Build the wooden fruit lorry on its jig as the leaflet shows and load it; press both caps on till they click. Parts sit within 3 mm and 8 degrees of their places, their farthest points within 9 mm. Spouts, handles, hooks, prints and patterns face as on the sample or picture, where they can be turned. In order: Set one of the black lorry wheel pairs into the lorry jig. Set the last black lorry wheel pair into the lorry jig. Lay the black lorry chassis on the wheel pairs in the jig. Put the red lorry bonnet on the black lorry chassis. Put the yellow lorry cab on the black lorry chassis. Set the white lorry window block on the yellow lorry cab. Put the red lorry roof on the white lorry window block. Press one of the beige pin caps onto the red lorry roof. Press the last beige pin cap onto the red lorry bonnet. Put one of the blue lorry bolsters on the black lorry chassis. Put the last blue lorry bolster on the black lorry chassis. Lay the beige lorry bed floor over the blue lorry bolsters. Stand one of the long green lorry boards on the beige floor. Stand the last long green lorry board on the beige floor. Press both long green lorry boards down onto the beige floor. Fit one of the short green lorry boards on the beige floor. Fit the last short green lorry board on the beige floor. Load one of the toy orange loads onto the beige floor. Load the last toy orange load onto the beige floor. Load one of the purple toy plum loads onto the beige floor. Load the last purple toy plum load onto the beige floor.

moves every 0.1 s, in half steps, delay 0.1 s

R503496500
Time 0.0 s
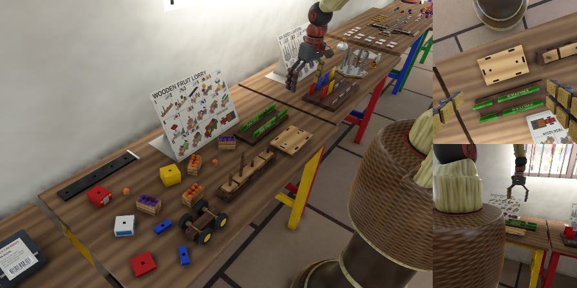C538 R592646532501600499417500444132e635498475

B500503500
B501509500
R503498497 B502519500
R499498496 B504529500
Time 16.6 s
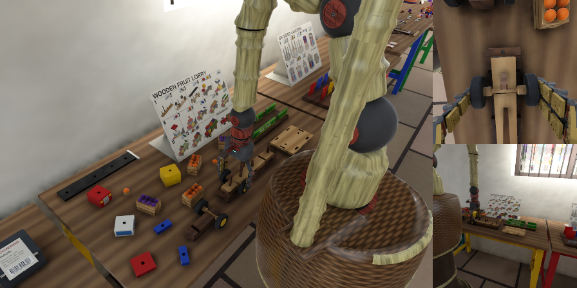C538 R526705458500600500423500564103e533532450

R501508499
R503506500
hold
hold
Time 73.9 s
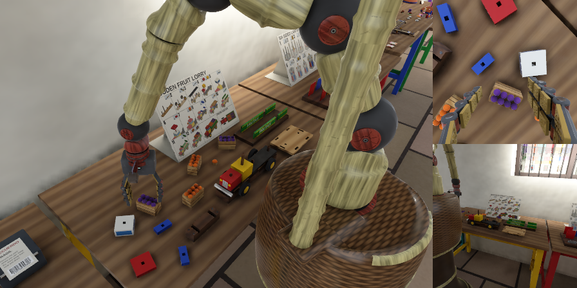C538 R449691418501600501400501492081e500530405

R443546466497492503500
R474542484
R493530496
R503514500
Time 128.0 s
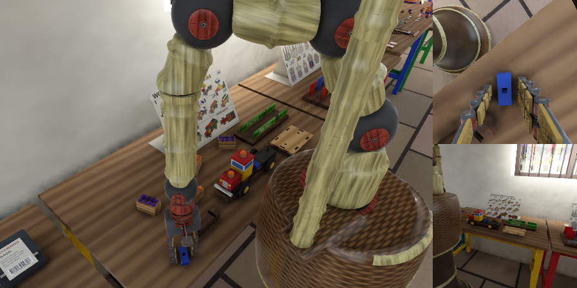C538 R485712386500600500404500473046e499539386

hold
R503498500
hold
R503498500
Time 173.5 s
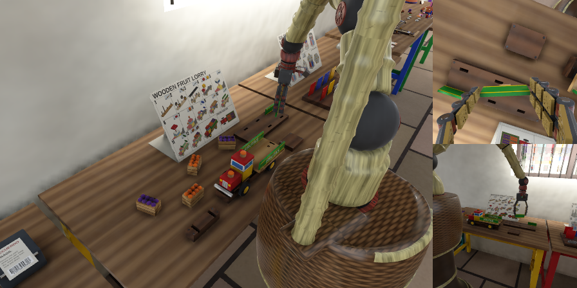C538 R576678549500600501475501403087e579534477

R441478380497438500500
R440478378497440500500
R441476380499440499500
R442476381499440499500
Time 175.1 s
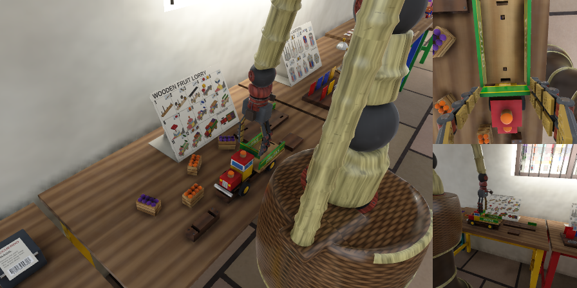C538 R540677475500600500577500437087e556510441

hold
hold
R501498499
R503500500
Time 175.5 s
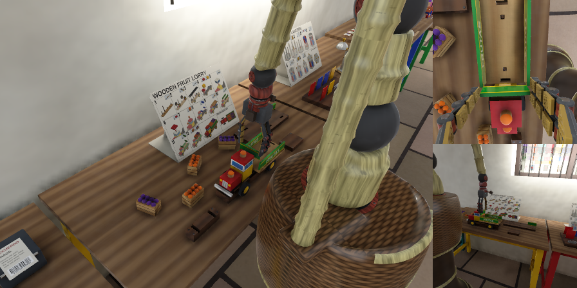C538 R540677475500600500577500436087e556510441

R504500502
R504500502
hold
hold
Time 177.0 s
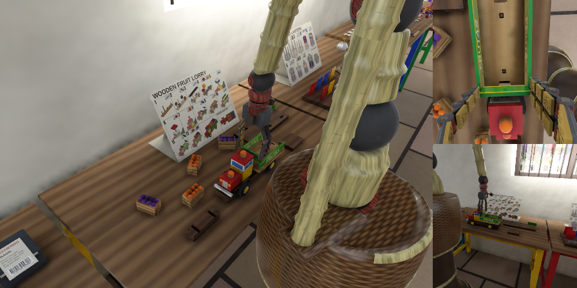C538 R540681475500600499577499436087e555513445

R501510499
R501508499
R503508497
R503508497
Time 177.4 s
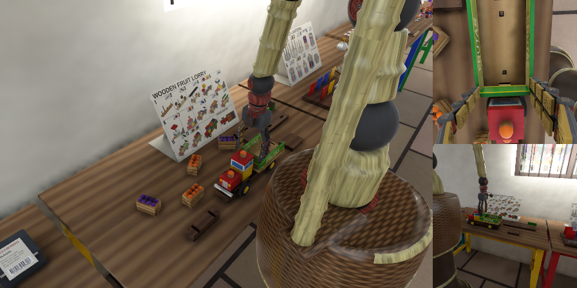C538 R540684475500600499577499436087e554515446

R501510499
R500508500
R500508500
hold
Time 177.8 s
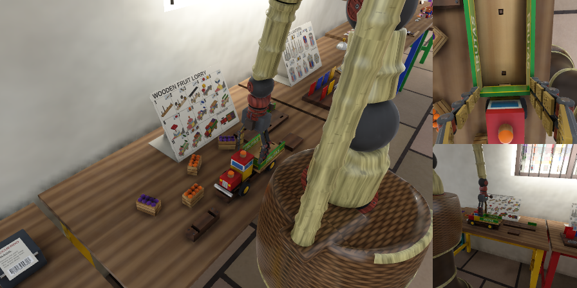C538 R540686475500600499577499436087e553517448

hold
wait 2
R503500497500500500510
R503500497500500500509
hold
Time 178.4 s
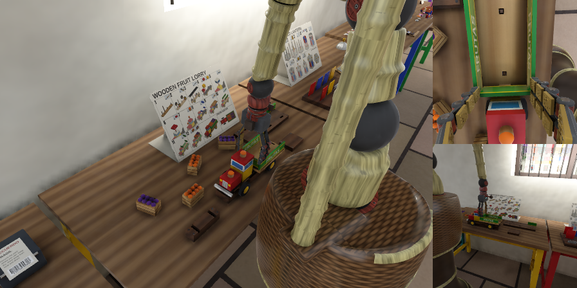C538 R540687475500600499577499436087e553518448

hold
hold
hold
hold
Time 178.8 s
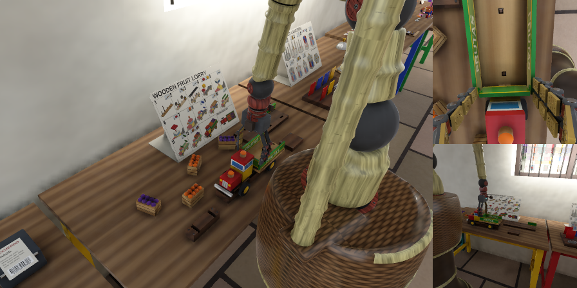C538 R540687475500600499577499436096e553518448

hold
R507486502493500507500
R507478502485500514476
R504480504488500514500
hold
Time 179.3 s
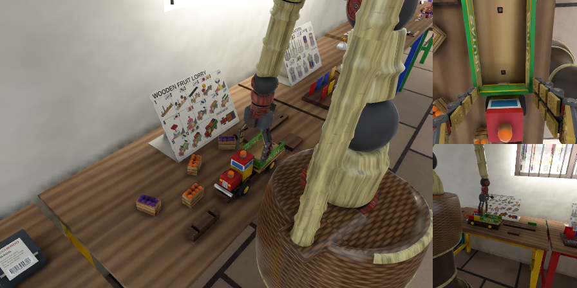C538 R541685475495600493577500436096e556517449

hold
hold
hold
hold
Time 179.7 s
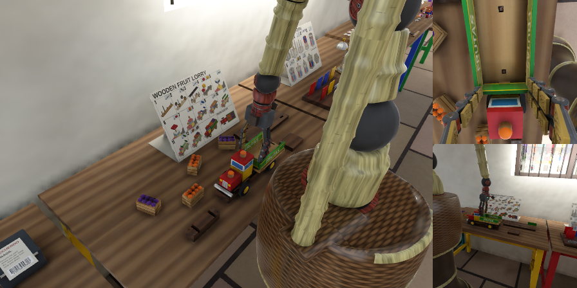C538 R541685476493599492577500437074e558517449

hold
hold
R503502500499500501500
R503506500497500503500
R503508497503500497500
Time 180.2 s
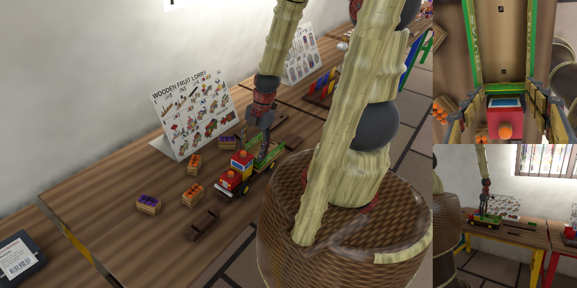C538 R541685476493599492577500437072e558517449

R502506496510500490500
R499508493513500488500
R496508493513500490500
R497506494
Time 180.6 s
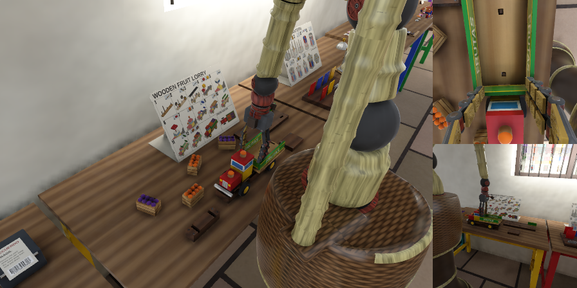C538 R541686476497600497577500437072e555517449

hold
hold
R501500499500502500506
R501496499
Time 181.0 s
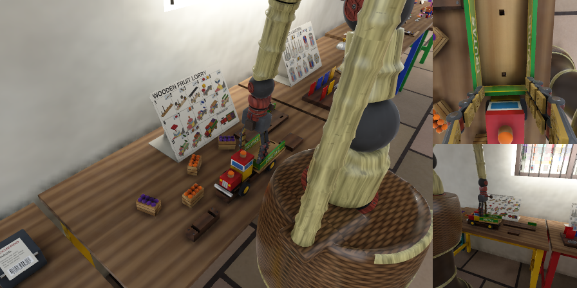C538 R540686475500600500578500437072e553517449

R500486497
R503476500501500501490
R508462520501500501465
R517458544
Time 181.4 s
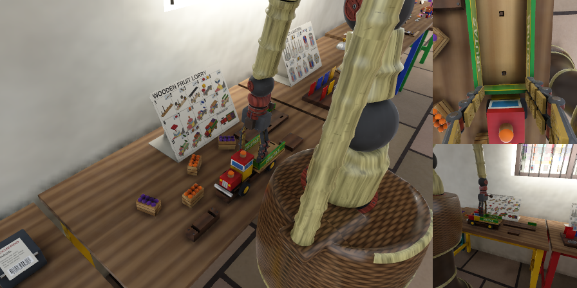C538 R540684476500600500577500436075e553515448

R528466581
R535482607
R540496627
R543504633
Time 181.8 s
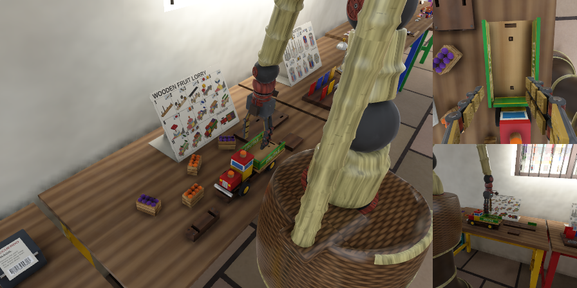C538 R545678490500600500577500436070e559513450

R543506633
R543506630
R543506630
R542506631
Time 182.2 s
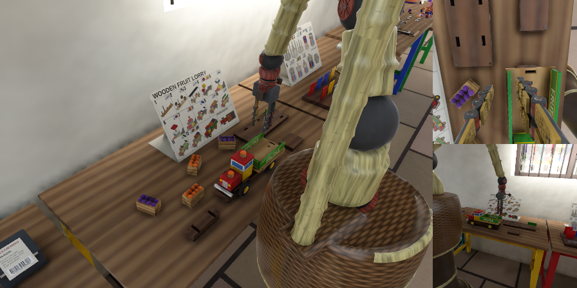C538 R553680517499600499577500436037e565521463

R542508631
R542508631
R540508630
R539506631
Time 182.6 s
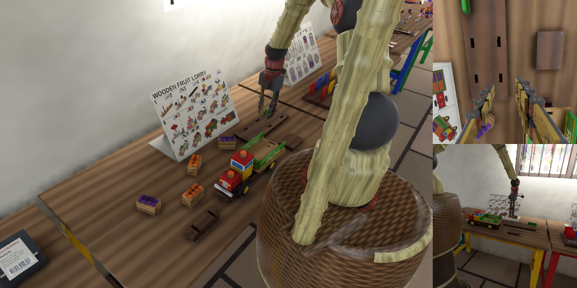C538 R562682544499600499577500436037e571533476

R540506630
R539508628
R536512620
R532516610
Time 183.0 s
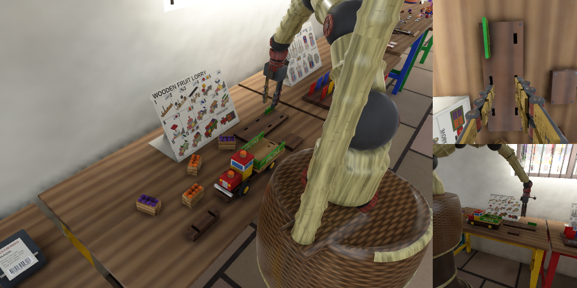C538 R570685571500600499577500436037e576551487

R527528587
R521540566
R510542537
R502532514
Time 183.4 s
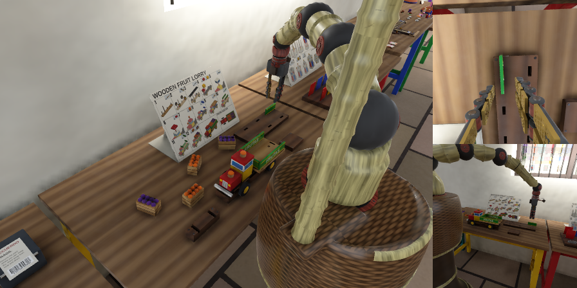C538 R576691590500600499577500436037e579574495

R496516498
hold
hold
hold
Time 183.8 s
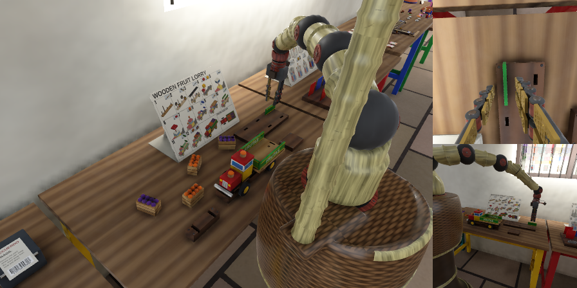C538 R576696592500600500577500436037e579580496

hold
hold
hold
R499494493
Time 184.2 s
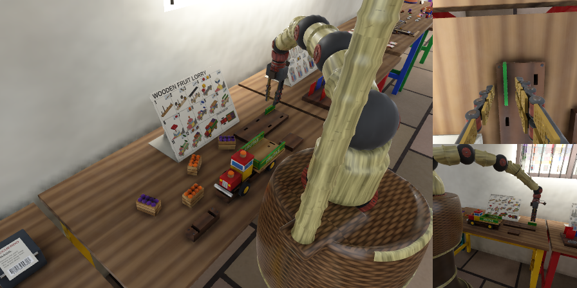C538 R576696592500600500577500436037e579581496

R499492493
hold
hold
hold
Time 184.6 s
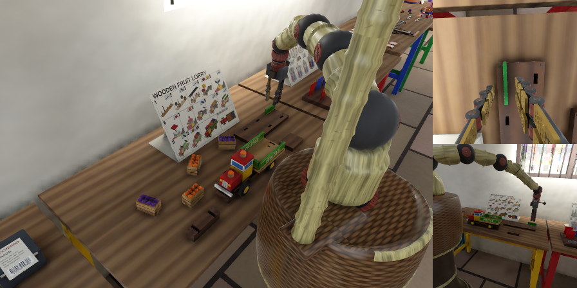C538 R576695592500600500577500436037e579580496

hold
R500504494
R500514494
R502530493500502500500
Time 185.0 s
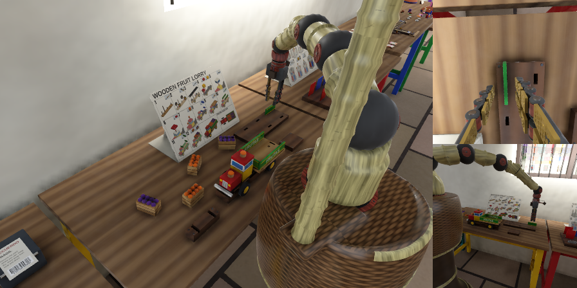C538 R576696592500600500577500436037e579580496

R500538494
R500536494
R499524496500500500463
R500508497
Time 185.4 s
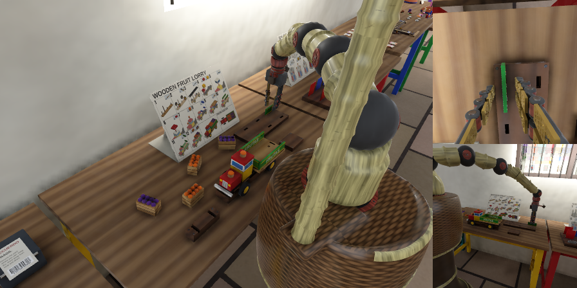C538 R576704592500600500576500435037e579587497

hold
R500496494
hold
hold
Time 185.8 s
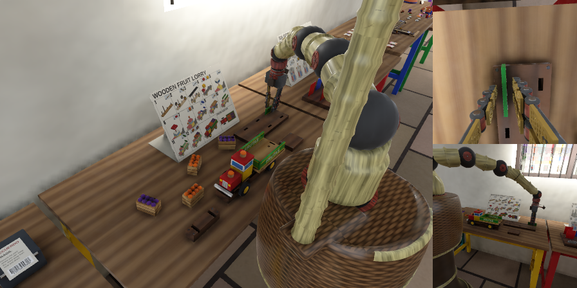C538 R577705592500600500576500435024e579589497

hold
hold
hold
hold
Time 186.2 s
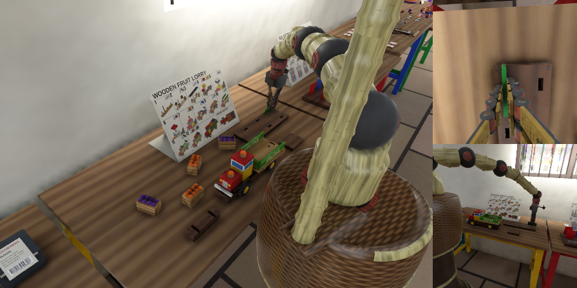C538 R576705592500600499576500435007e579589497

R500486494
R499472493
R498452480501502499500
R495440463500508500500
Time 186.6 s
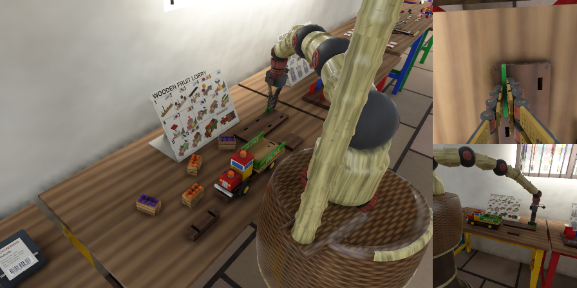C538 R577704592500600500576500435006e579587497

R492440439500520500500
R491450418500530500500
R487458399499546501500
R486462386499564501500
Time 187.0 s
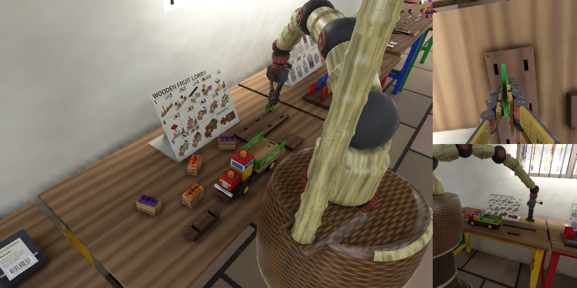C538 R575694581500600501568501427006e578565492

R486466378497576500500
R485470374497582500500
R485468374496582501500
R485470374497582503500
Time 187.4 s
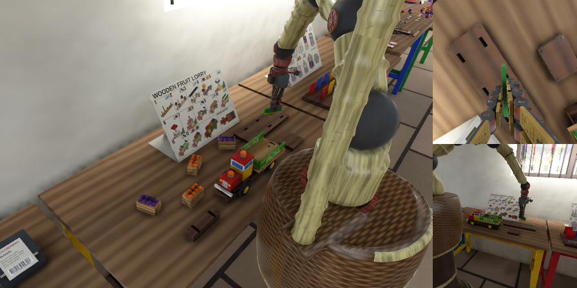C538 R572687558500600502526501403006e576543482

R486470375497584503500
R486470375497584500500
R485470377497576500500
R483472378497564500500
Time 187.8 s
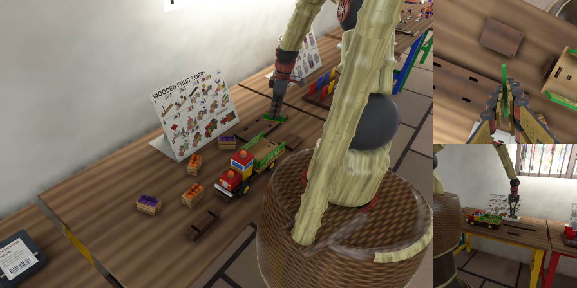C538 R570681533500600501469501405006e575527470

R485480388499548501500
R490490408499530501500
R492502436497514500500
R495510466
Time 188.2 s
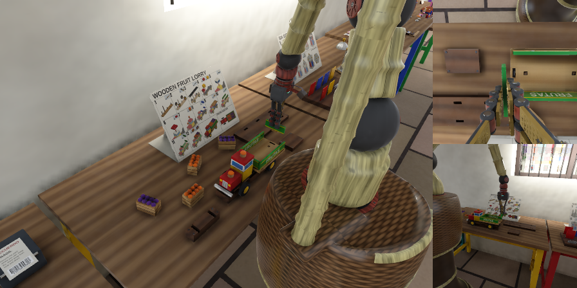C538 R567678511500600501438501422006e573517458

R498510486
hold
hold
R502496496
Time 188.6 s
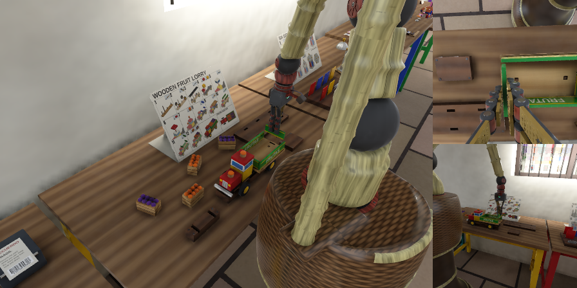C538 R566680507501600500436500423006e572517458

hold
hold
hold
R500498500
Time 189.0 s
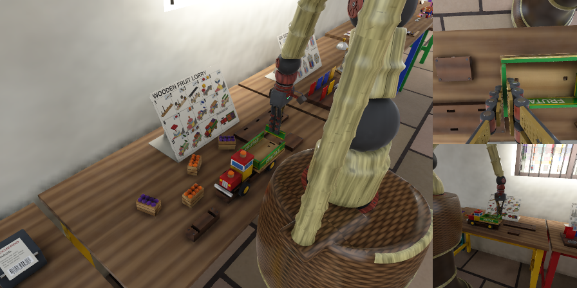C538 R566680506500600500436500423006e572517458

R500498500
R500498500
hold
hold
hold
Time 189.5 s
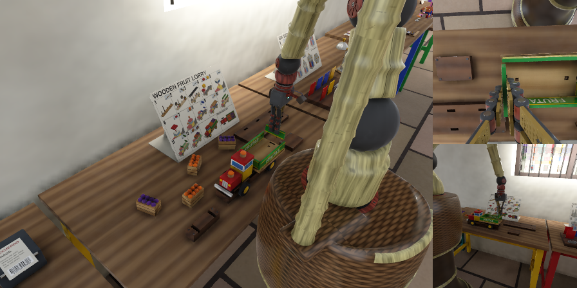C538 R566680507500600500436500423006e572518458

R499500496
R497504497499502501500
R497508497497502500500
R499508499
R499508499
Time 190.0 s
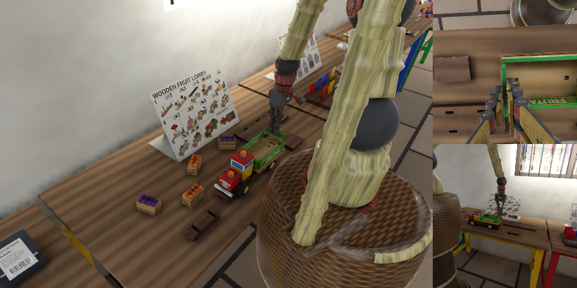C538 R566682507500600498436499423006e572519459

R499508499
R500508497
R500508497
R500508497
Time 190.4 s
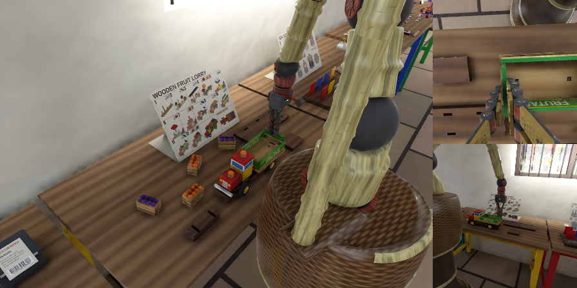C538 R566684507501600499436499423006e572521461

R500510497
R500510497
R500508497
R500508497
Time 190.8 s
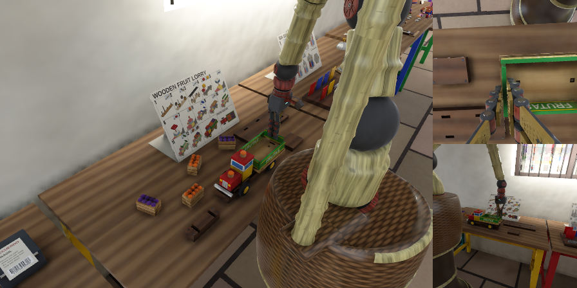C538 R566687507501600498436499423006e572523462

R500508497
R499508496
R499508499
R499506499
